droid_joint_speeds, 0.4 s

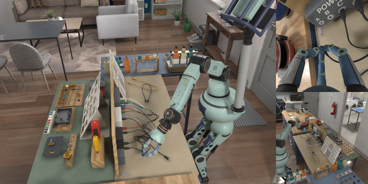R joints -43 48 79 -81 15 -102, 583 497 965, 65 33 -69, -52 -47 -71, 6, tips 0 -7 145, 12 5 146, -12 5 146. Torso joints 293. Base. Camera 701 1352 1965, -8 -82 -57, -99 11 -2

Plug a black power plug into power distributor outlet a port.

[-0.12, 0.45, -0.86, 0.72, 0.90, 0.12, 1.00, 0.000, 0.000, 0.000, -0.002, 0.001, 0.000, 0.000, 0.000, 0.000, 0.000, 0.000, 0.000, 0.000]
